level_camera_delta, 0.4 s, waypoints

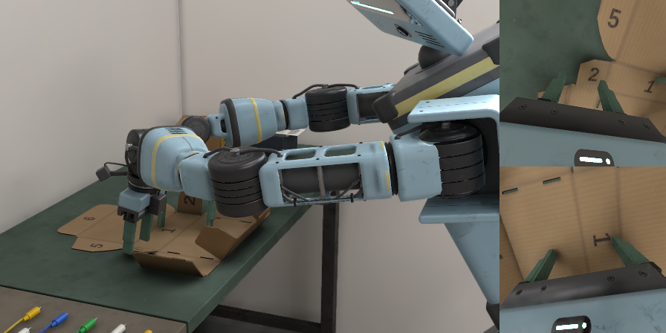R -149 663 1660, -10 95 -29, -95 0 32, 105. L -234 637 1506, -17 98 7, 36 -1 93, 60. Base. Camera 680, 0 30 95, 100 1 0

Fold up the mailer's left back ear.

R502509498500499499501 L505518512513502495500 B500500500
